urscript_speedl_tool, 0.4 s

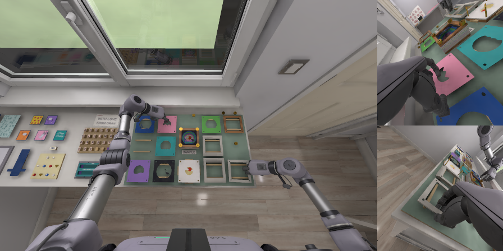R 353 779 17, 0 100 0, -100 0 3, 9, tips 15 36 124, 22 60 125, 5 60 125, -12 43 56, -28 40 51. L -188 776 338, 0 100 0, -100 0 3, 29, tips 15 -16 108, 24 -77 109, 5 -44 74, -11 -40 66, -27 -38 60. Base. Head 0 69. Camera 814, 0 93 36, 100 0 0

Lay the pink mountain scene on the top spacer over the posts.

speedl(in_tool([0.003, 0.126, -0.103, 0.00, 0.00, 0.00]), a=5) # right
rq_move(255) # right
set_thumb([0.000, 0.000, 0.000]) # right
set_index([0.000, 0.000, 0.000]) # right
set_middle([0.000, 0.000, 0.000]) # right
set_ring([0.000, 0.000, 0.000]) # right
set_little([0.000, 0.000, 0.000]) # right
speedl(in_tool([0.000, 0.000, 0.000, 0.00, 0.00, 0.00]), a=5) # left
rq_move(177) # left
set_thumb([0.000, 0.000, 0.000]) # left
set_index([0.000, 0.000, 0.000]) # left
set_middle([0.000, 0.000, 0.000]) # left
set_ring([0.000, 0.000, 0.000]) # left
set_little([0.000, 0.000, 0.000]) # left
set_base([0.000, 0.000, 0.000])
set_head([0.00, 0.00])
